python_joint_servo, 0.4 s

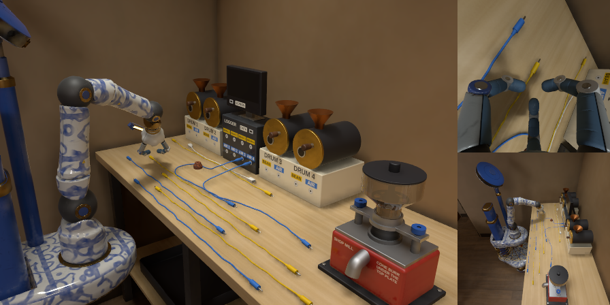R joints -2 1 21 117 42 42 -14, 433 279 57, 21 58 -79, 95 8 31, 30, tips 0 -23 132, 20 11 133, -20 12 133. Torso joints 277. Base. Camera -171 -1165 599, 52 78 -34, 83 -56 -1
arm.servo_j([-0.027, 0.020, 0.373, 2.038, 0.728, 0.735, -0.250])
arm.gripper.move(0.030)
arm.move_thumb(0.000, -0.023, 0.132)
arm.move_index(0.020, 0.011, 0.133)
arm.move_middle(-0.020, 0.012, 0.133)
torso.move(0.277)
base.move(0.000, 0.000, 0.000)

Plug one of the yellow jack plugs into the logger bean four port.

arm.servo_j([-0.041, 0.054, 0.385, 2.049, 0.740, 0.691, -0.273])
arm.move_index(0.019, 0.011, 0.133)
arm.move_middle(-0.020, 0.012, 0.132)
